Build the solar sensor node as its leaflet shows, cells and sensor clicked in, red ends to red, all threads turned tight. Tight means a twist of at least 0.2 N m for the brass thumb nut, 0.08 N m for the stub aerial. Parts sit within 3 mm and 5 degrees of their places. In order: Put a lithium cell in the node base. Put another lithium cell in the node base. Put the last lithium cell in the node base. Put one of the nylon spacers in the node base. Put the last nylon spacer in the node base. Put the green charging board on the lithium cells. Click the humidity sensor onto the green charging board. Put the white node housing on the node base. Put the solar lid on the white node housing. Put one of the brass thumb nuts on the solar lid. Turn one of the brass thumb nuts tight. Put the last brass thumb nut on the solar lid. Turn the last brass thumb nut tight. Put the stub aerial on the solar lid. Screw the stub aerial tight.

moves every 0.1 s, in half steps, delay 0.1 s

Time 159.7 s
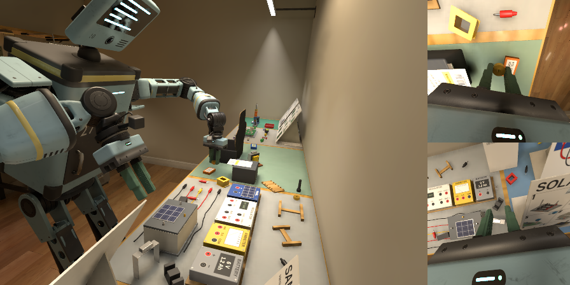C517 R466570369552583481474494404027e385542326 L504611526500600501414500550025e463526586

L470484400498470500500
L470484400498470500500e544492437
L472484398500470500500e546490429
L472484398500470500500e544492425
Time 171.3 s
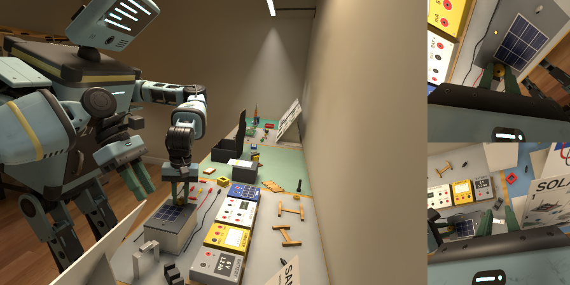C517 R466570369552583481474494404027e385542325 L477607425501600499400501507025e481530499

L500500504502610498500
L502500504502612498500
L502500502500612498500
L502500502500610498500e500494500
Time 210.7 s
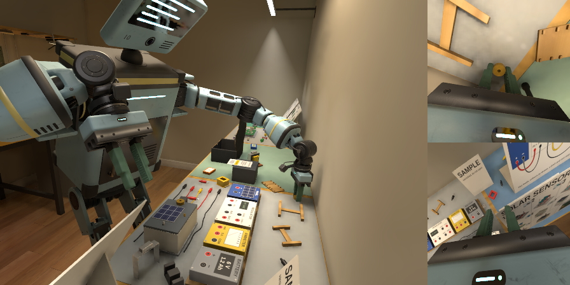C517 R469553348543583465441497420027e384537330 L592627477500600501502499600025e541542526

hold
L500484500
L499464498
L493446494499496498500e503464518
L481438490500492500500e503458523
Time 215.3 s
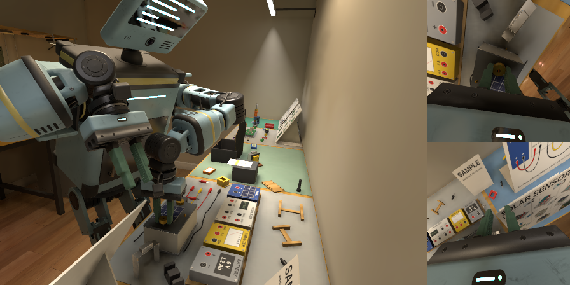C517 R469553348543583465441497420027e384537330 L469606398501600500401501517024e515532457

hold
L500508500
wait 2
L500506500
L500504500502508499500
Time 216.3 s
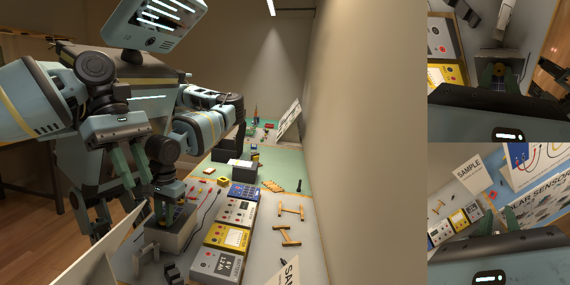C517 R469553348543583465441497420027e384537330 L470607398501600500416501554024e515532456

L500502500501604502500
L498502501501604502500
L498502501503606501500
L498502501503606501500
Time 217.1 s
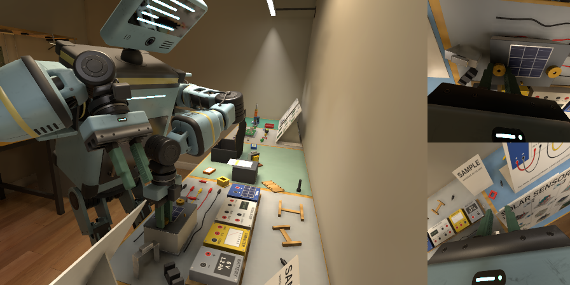C517 R469553347543583465441497420027e384537330 L470607397502600500551499586024e514531456

L497502503503606501500
L497502503503606501500
L498502505503604501500
L498502505503604501500
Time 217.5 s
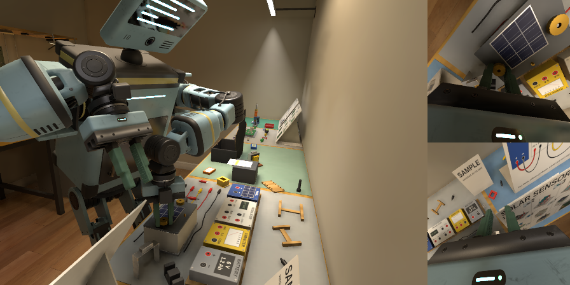C517 R469553347543583465441497420027e384537330 L469607397502600500597499526024e514531456

L498502505503604501500e499494496
L498502505503598501500
L500502506503562501500
L500502506502524499500
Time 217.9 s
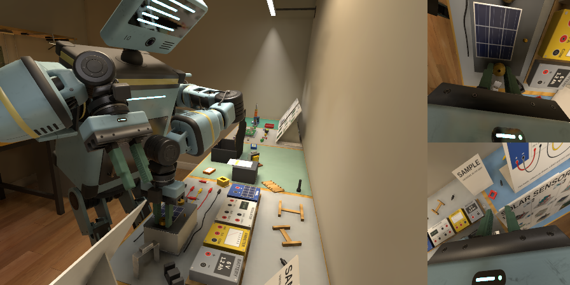C517 R469553347543583465441497420027e384537330 L469607397501600500590499456024e514530455

hold
hold
L500498504502500499510
L500496504503492501500
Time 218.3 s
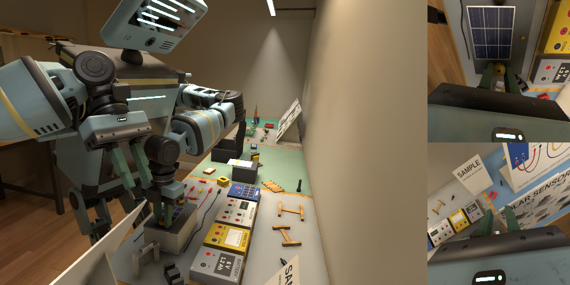C517 R469553347543583465441497420027e384537330 L469607397501600500588499452027e514530456

L501496502502454499500
L502498499502414499500
L500500500499394498500
L500500500499390498500
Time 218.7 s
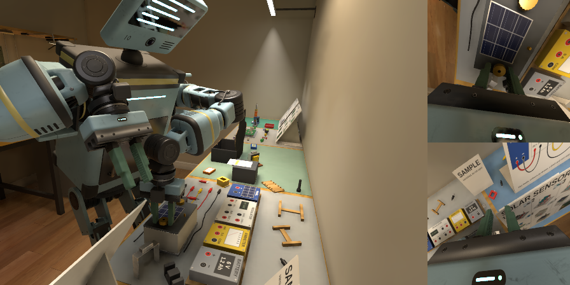C517 R469553348543583465441497420027e384537330 L469606397501600501600499493034e514530455

L500500500500390500500
L500500500500390500500
L502500499499390498500
L500500500499390498500
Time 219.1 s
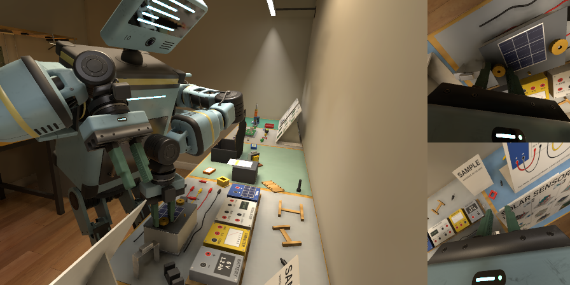C517 R469553348543583465441497420027e384537330 L469606397501600501566498575034e514531456

L500500500500390500500
L500500500500390500500e500496500
L500500500499388498500
L500500500499390498500
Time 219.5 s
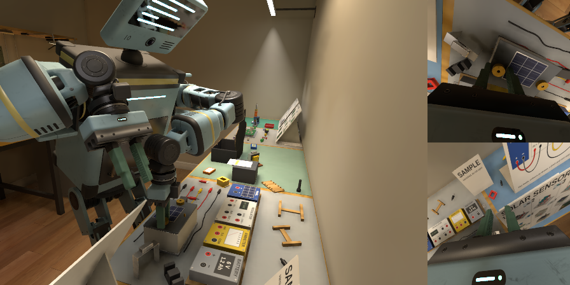C517 R469553348543583465441497420027e384537330 L469606397501600501500499600034e514531456

L500500500499390498500
L500500500499390498500
L500500500500390500500
L500500500500390500500
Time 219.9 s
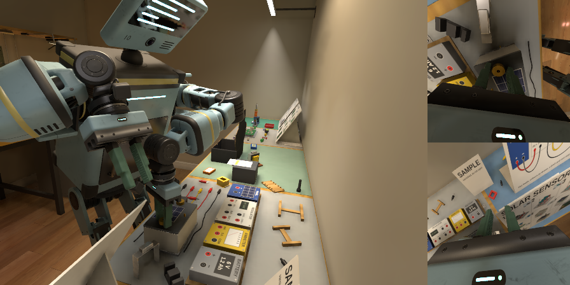C517 R469553348543583465441497420027e384537330 L469606397501600501427500568034e514531455

L500500500499390498500
L500500500499390498500
L500500500499390498500
L500502500499390498500
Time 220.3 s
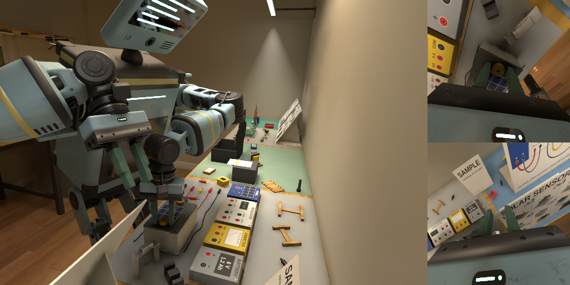C517 R469553348543583465441497420027e384537330 L469606397501600501400501492034e514531456

L500502500500390500500
L500500500500390500500e500496500
L500500500499390498500
L500500500499390498500
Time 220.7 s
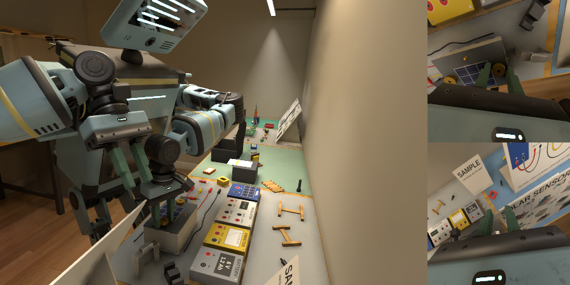C517 R469553348543583465441497420027e384537330 L469606397501600501438501422034e515532456

L500500500500390500500
L500500500500390500500
L501500502499390498500
L500500500499396498500
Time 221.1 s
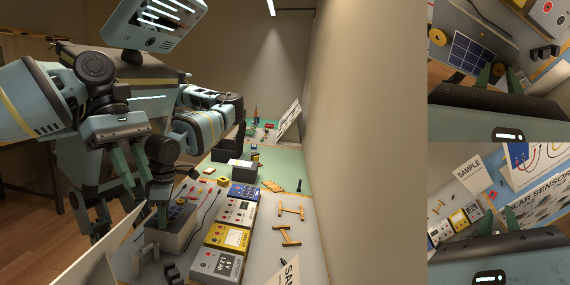C517 R469553348543583465441497420027e384537330 L469607397501600501515500401034e515532456

L500500500500434500500
hold
hold
L500500500500500500466
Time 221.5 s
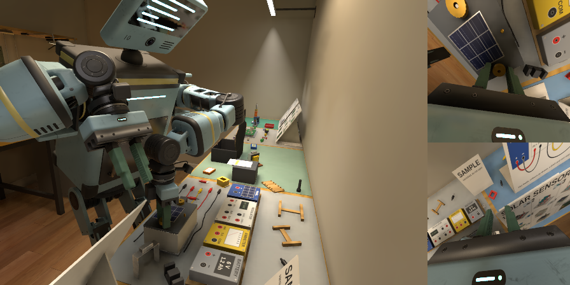C517 R469553348543583465441497420027e384537330 L469607397501600501552500414034e515533456

hold
hold
hold
L498502501500508500500
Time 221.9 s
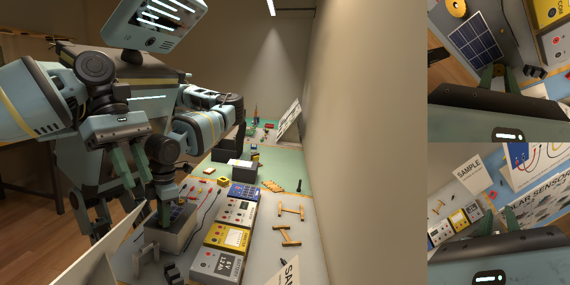C517 R469553348543583465441497420027e384537330 L469607397501600501552500414024e515533456

L498502501500546500500
L498502501500588500500
L498502501501608502500
L498500501501610502500
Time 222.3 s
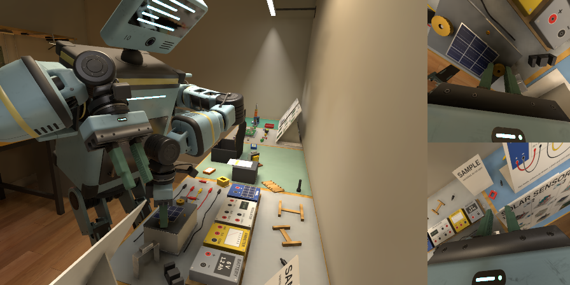C517 R469553348543583465441497420027e384537330 L469607397501600500511500401024e515532456

L498500501501610502500
L498500501503610501500e497492497
L498500501501610502500
L498500501501610502500
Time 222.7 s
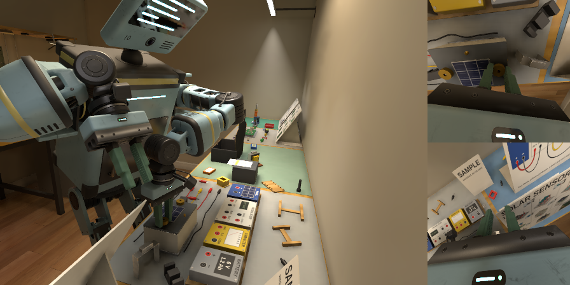C517 R469553348543583465441497420027e384537330 L469607397501600500435501424024e515532456

L498500501503612501500
L498500501501612502500
L498500501501610502500
L498500501501610502500
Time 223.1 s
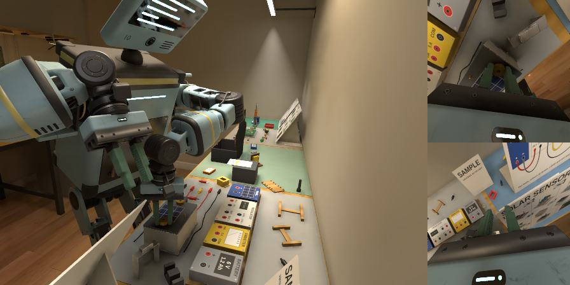C517 R469553348543583465441497420027e384537330 L469607397501600501400501497024e514531456

L498500501501610502500
L498500501501610502500e499494498
L498500501501610502500
L498500501503610501500
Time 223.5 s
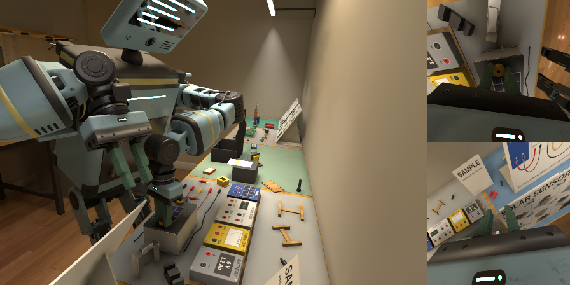C517 R469553348543583465441497420027e384537330 L469607397502600500429501571024e514531456

L498500501503612501500
L498500501503612501500
L500500500503610503500
L500500500503610503500
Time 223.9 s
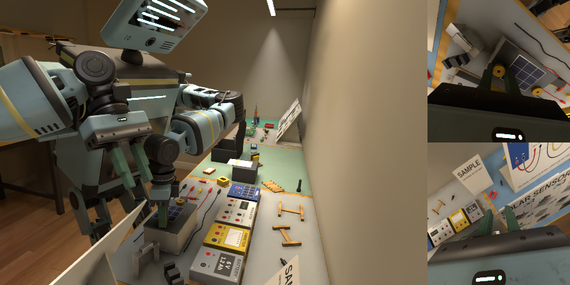C517 R469553348543583465441497420027e384537330 L469607397502600500504500600024e514531456

L500500500503610501500
L500500500501610502500e497494499
L500500500501610502500
L500500500503610501500
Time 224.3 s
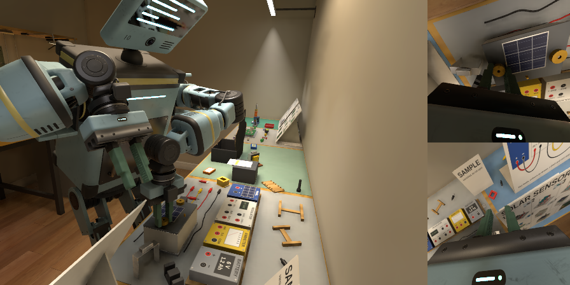C517 R469553348543583465441497420027e384537330 L469607397501600500576499565024e514531456

L500500500501610502500
L500500500501610502500
L500500500500612500500
L498500501501604502500
